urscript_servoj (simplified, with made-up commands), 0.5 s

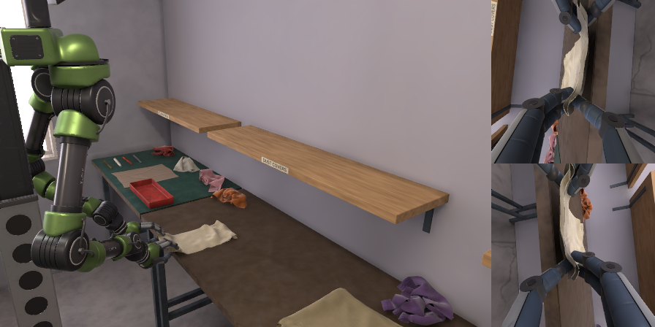R joints -45 -33 101 -22 -34 42, 358 -58 812, 92 33 -22, 24 0 97, 0, tips 0 -7 147, 12 5 148, -12 6 147. L joints -41 -34 101 -19 -31 37, 358 68 813, 92 -34 -21, -23 0 -97, 0, tips 0 6 147, 12 -7 148, -12 -7 147. Torso joints 688. Base. Camera -125 -1279 1607, 52 78 -33, 83 -56 0
right: servoj([-0.7809, -0.5845, 1.7609, -0.3822, -0.5875, 0.7328])
right: rq_move(255)
right: set_thumb([0.000, -0.007, 0.147])
right: set_index([0.012, 0.005, 0.148])
right: set_middle([-0.012, 0.006, 0.147])
left: servoj([-0.7196, -0.6007, 1.7648, -0.3373, -0.5497, 0.6439])
left: rq_move(255)
left: set_thumb([0.000, 0.006, 0.147])
left: set_index([0.012, -0.007, 0.148])
left: set_middle([-0.012, -0.007, 0.147])
set_torso([0.688])
set_base([0.000, 0.000, 0.0000])

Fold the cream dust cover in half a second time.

right: servoj([-0.4931, -0.5226, 2.0081, 0.0871, -1.0579, 0.1946])
right: set_thumb([0.000, 0.011, 0.137])
right: set_index([0.012, -0.010, 0.140])
right: set_middle([-0.012, -0.008, 0.141])
left: servoj([-0.4533, -0.5339, 2.0152, 0.1040, -1.0558, 0.1452])
left: rq_move(254)
left: set_thumb([0.000, -0.013, 0.137])
left: set_index([0.012, 0.008, 0.141])
left: set_middle([-0.012, 0.008, 0.141])
